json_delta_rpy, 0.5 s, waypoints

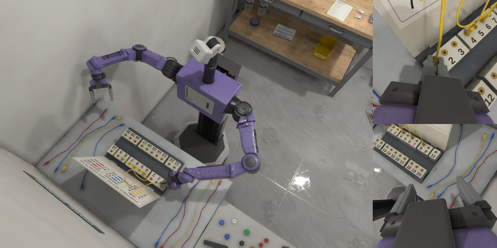R 446 -470 1115, 48 49 -73, 72 -69 1, 94. L 602 91 917, 48 -52 -70, -74 -67 -1, 11. Base. Camera 829 405 2477, -36 -25 -90, -59 81 1

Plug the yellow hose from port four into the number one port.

{"right": {"position": {"x": 0.9, "y": -0.1, "z": -0.3}}, "left": {"position": {"x": -1.8, "y": 0.3, "z": -27.2}, "rotation": {"roll": 2.2, "pitch": 2.4, "yaw": 0.1}, "grip": 0.00}}
